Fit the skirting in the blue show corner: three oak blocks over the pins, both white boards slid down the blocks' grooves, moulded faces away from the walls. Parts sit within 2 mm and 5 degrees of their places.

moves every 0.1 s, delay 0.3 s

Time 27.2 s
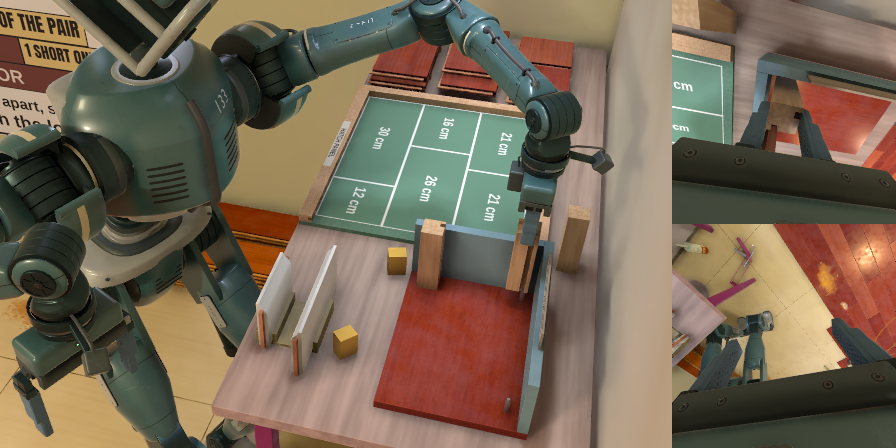C539 R428691406500600500435500424110e358661414 L577708497500600502472502404035e544646563

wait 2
L501500500
L503501501
L504503502
L504503502
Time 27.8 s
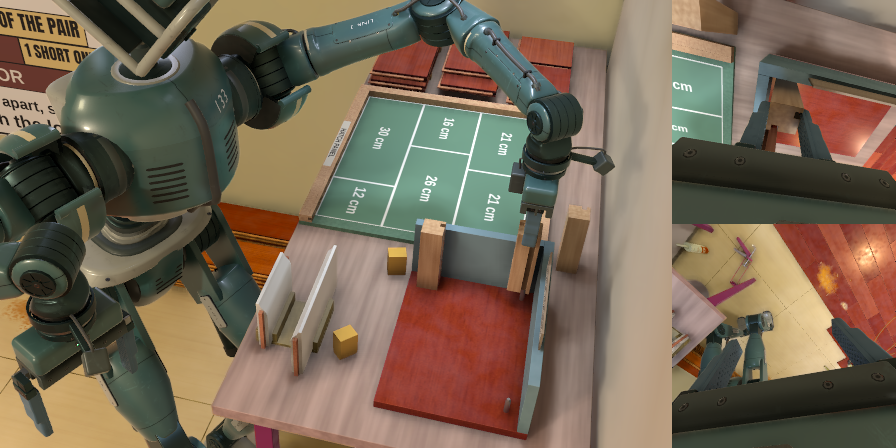C539 R428691406500600500435500424110e358661414 L577708498500600502473502404035e544646564

L504503502
L504503502499500499500
L503504502
L501505501500500500500
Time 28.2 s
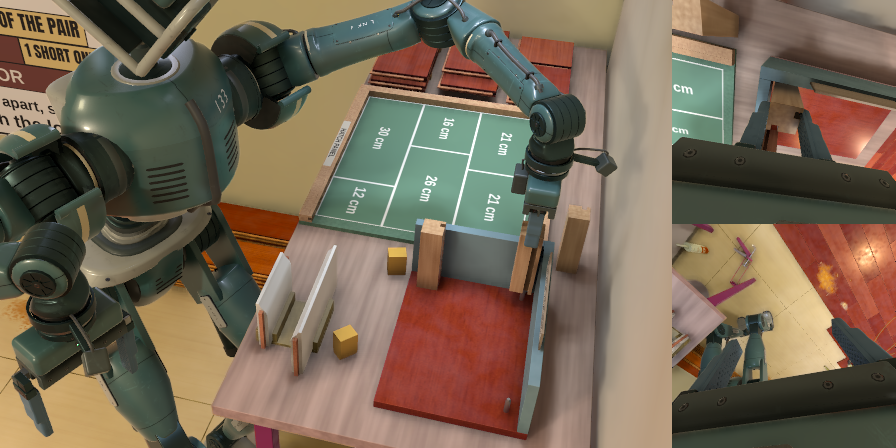C539 R428691406500600500435500424110e358661414 L579709498500600502473502404035e544647564

L500505500
L500505499
L500507500
L500509500
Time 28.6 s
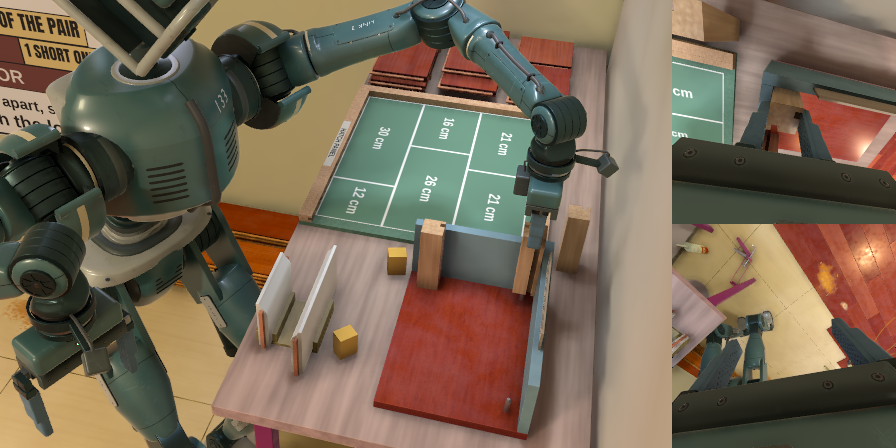C539 R428691406500600500435500424110e358661414 L580711499501600501473501404035e544648564

L500511500
L500512500
L501514500
L501515500
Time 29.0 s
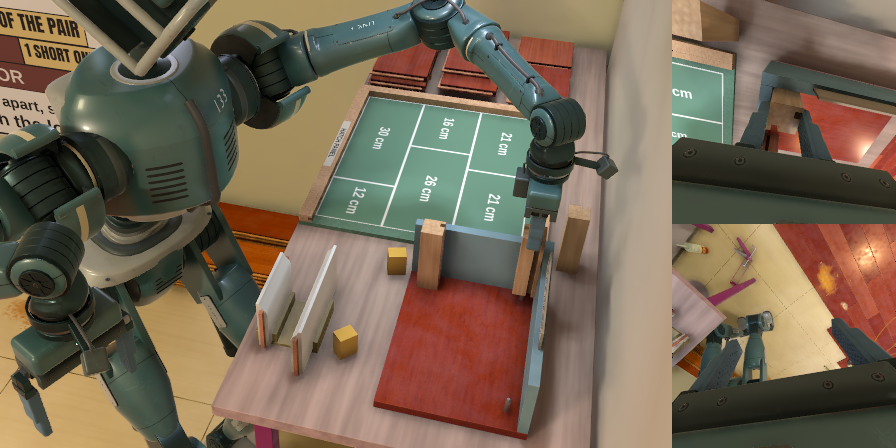C539 R428691406500600500435500424110e358661414 L580711499501600502473502404035e544648564

L501501500500500500500
hold
hold
L500500500500500500500
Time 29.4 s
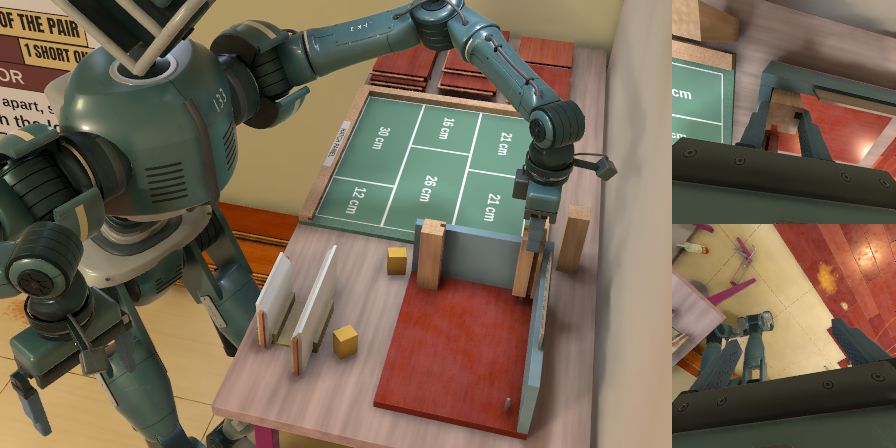C539 R428691406500600500435500424110e358661414 L580712499501600502473502404035e545649564

hold
hold
L500501500
L500503500
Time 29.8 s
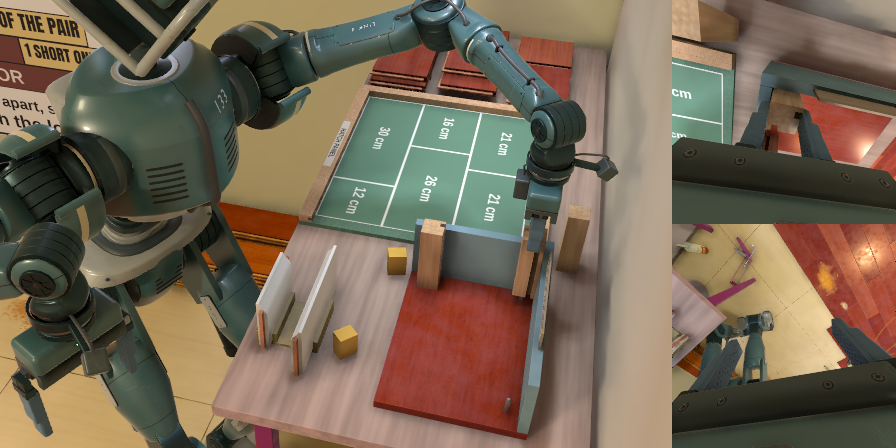C539 R428691406500600500435500424110e358661414 L580712499501600502473502404035e545649564

L500505500
L500507500
L500510500
L500512500
L500514501
L500516501
L501518500
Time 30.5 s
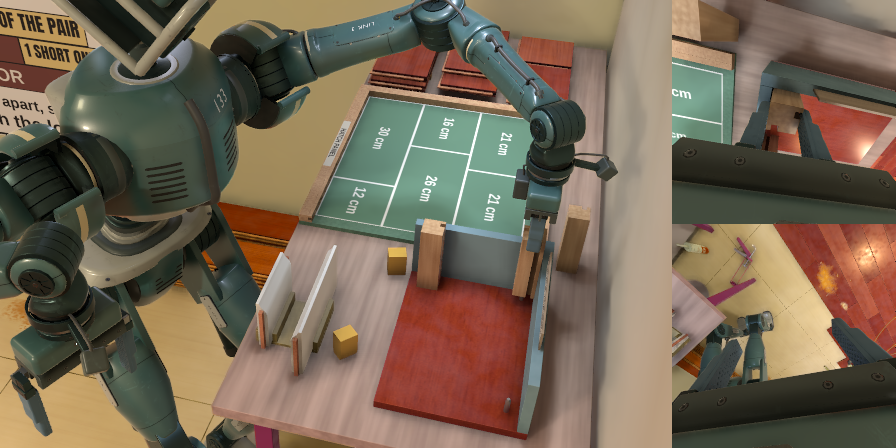C539 R428691406500600500435500424110e358661414 L580712499501600502473502404035e545649564

L501520500
L501522501
L502502500
hold
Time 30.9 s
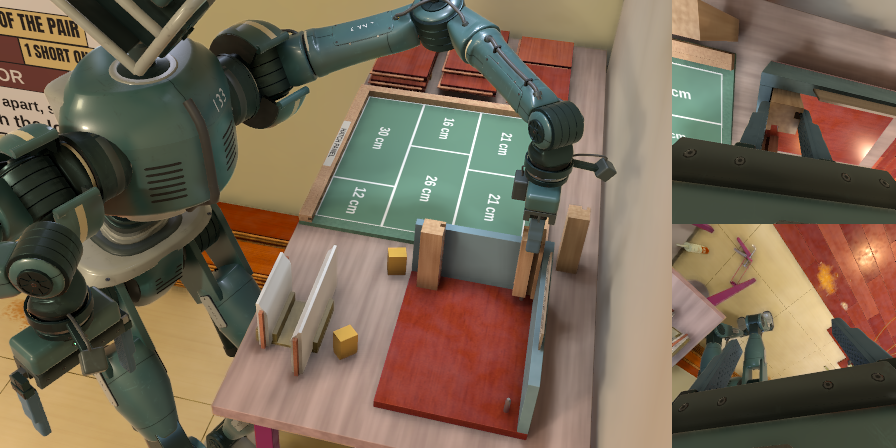C539 R427691406500600500435500424110e358661414 L580712499502600502473502404035e545649564

hold
hold
hold
hold
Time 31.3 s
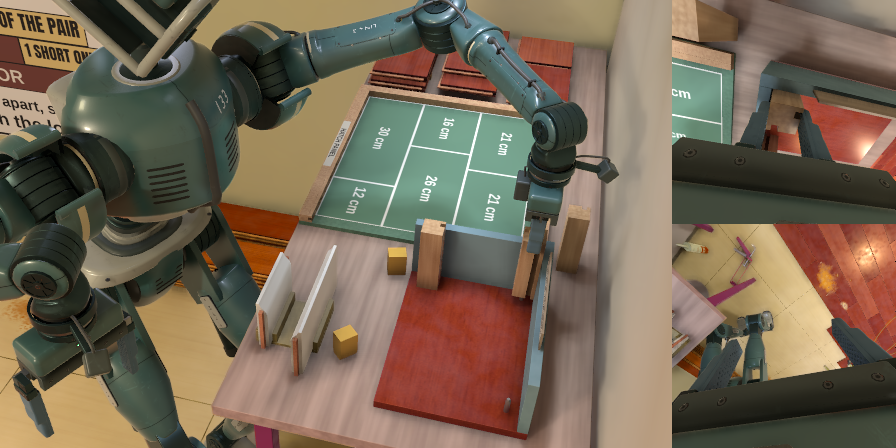C539 R428691406500600500435500424110e358661414 L580713498500600502473502404035e545650564

L500502501
L500504501
L500506501
L500509501
L500511501
L500513501
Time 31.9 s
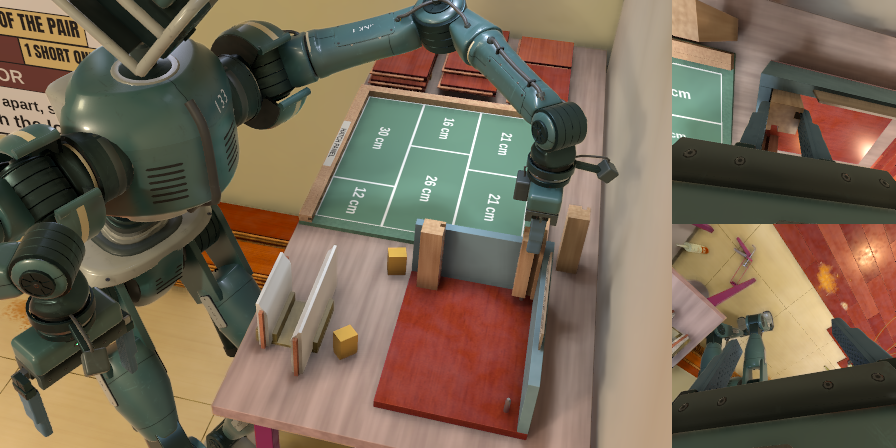C539 R428691406500600500435500424110e358661414 L580713499500600502473502404035e545650564

L501516501
L501518501
L501520501
L501522501
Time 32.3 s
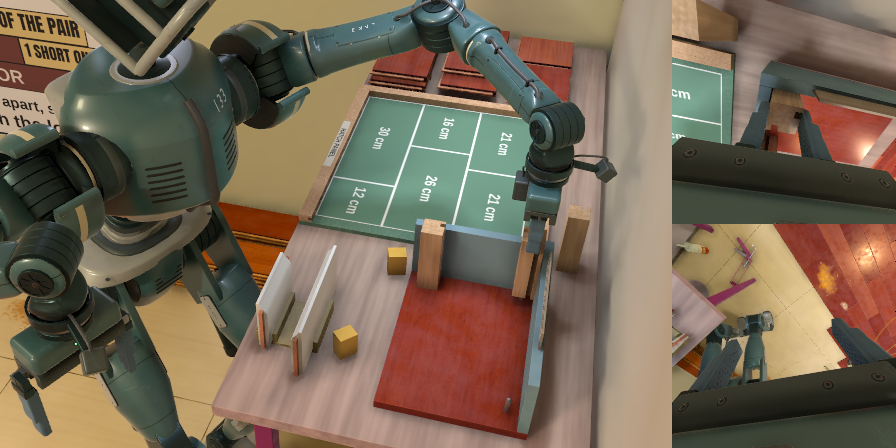C539 R428691406500600500435500424110e358661414 L580713499501600502473502404035e545650564

L501524501
L501526501
L501527501
L501527501
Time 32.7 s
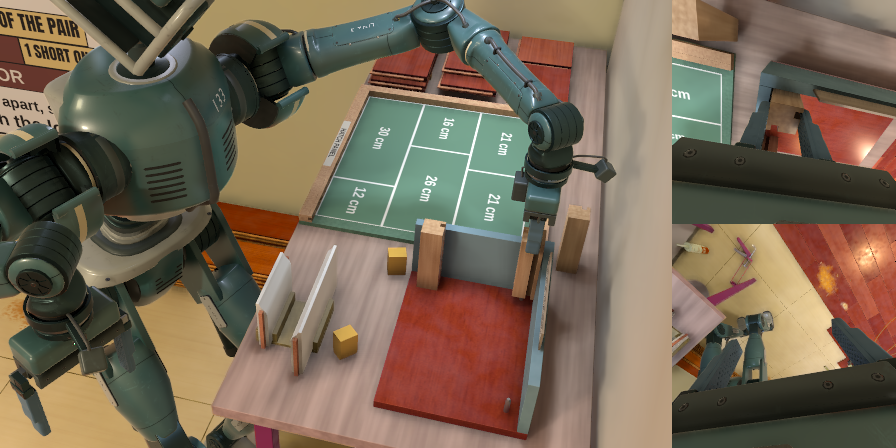C539 R427691406501600500435500424110e358661414 L580713499502600502473502404035e545650564

L501527501
L501526501
L502525501
L501524501
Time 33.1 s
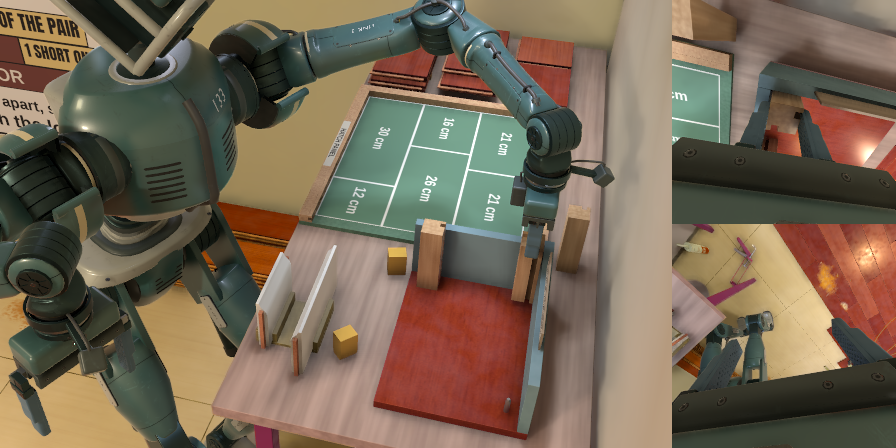C539 R427691406501600500435500424110e358661414 L580716498502600502473502404035e545651564

hold
hold
L501521501
hold
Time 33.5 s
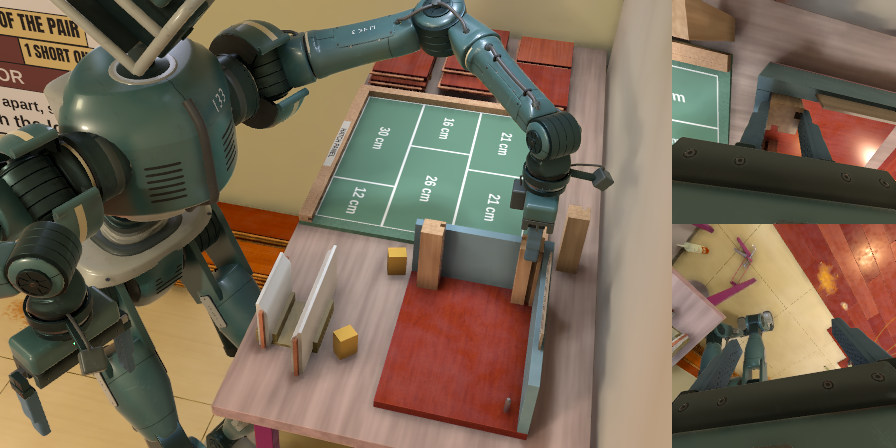C539 R427691406501600500435500424110e358661414 L580717498502600502473502404035e546652564

L501523501
L501525501
L501527501
R503501499 L501527501
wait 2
L501525501
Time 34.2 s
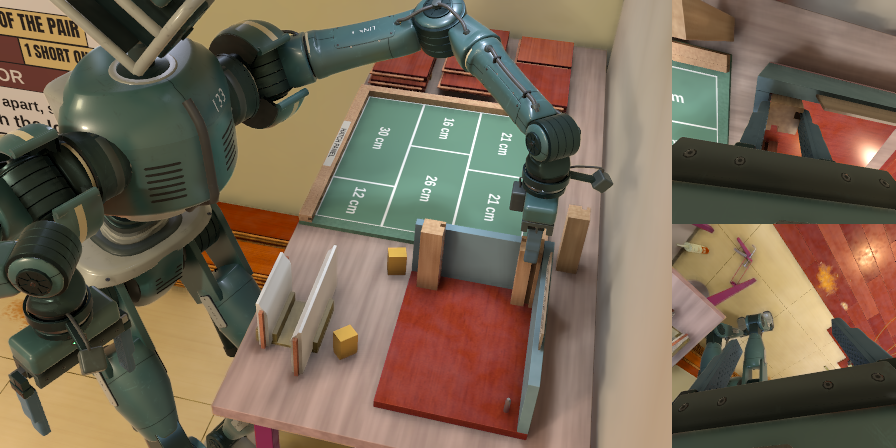C539 R427691406501600500435500424110e358661414 L580718498502600502473502404035e546652564

L501517501e501504501
L501509501e500500501
L501505501e500499500
L501503501500500501513
hold
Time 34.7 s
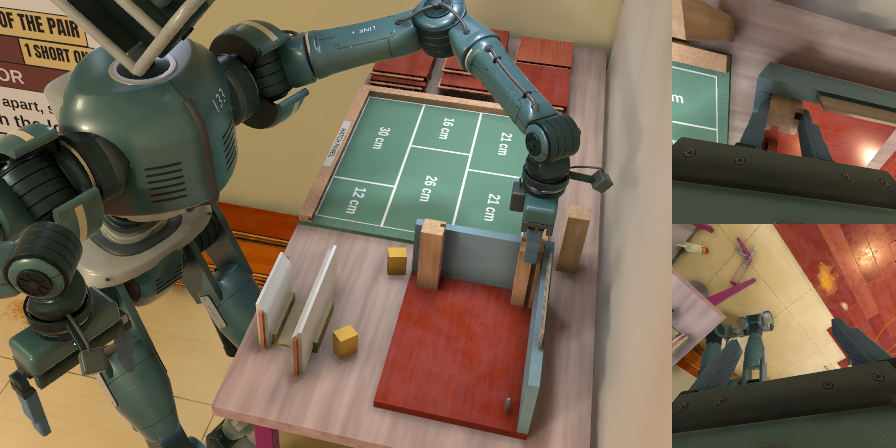C539 R427691406500600500435500424110e358661414 L580718498502600502473502404035e546652564

hold
L500501501
hold
hold
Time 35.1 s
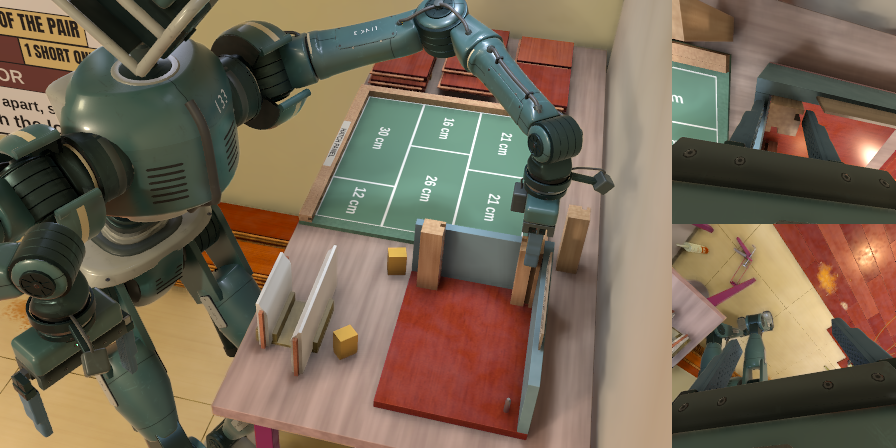C539 R428691406500600500435500424110e358661414 L580718498501600502473502404047e545652564

L500499501499500501460
L500498501499501501460
L500499501499501501460
L500500502499500500464
hold
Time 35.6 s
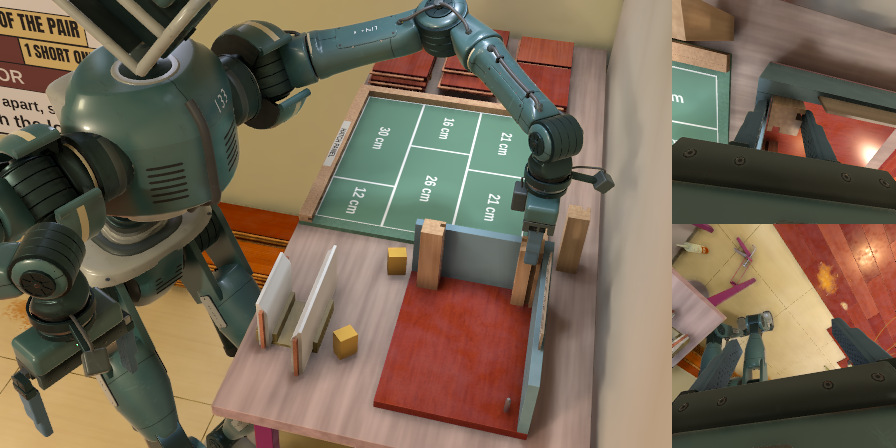C539 R428691406500600500435500424110e358661414 L580718499500600501473501404038e546652564

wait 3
L500503501
L500506501
L500510501
L500513501
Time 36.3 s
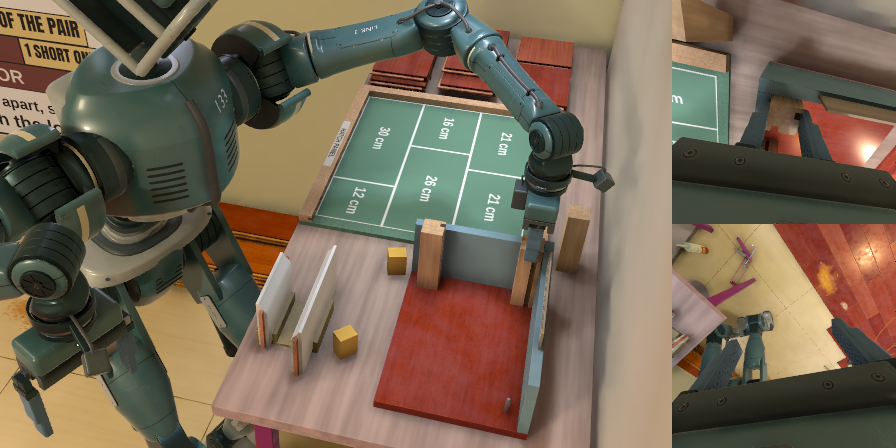C539 R428691406500600500435500424110e358661414 L580718499500600500473500404035e546652565

L500516501
L501519501
hold
L501519502
